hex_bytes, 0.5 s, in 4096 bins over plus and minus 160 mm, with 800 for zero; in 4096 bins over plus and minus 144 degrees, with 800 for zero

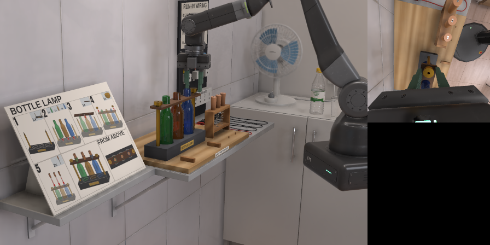R 41 375 1881, 0 100 0, 97 0 -23, 35. Camera 586, 0 26 97, 100 -2 0

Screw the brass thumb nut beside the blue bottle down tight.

80A8077FC8017FF577FFF
